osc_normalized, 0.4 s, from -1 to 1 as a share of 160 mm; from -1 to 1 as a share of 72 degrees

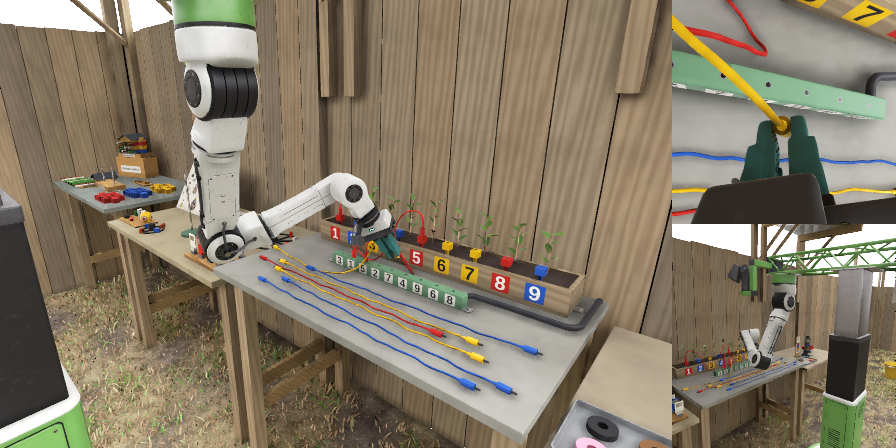R 749 -98 127, 52 -25 -82, 29 -85 44, 12. Base. Camera -93 -712 538, 68 67 -30, 70 -72 -2

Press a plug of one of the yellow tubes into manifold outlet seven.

[0.173, 0.218, -0.127, 0.295, -0.098, -0.176, 0.99, 0.000, 0.000, 0.000]
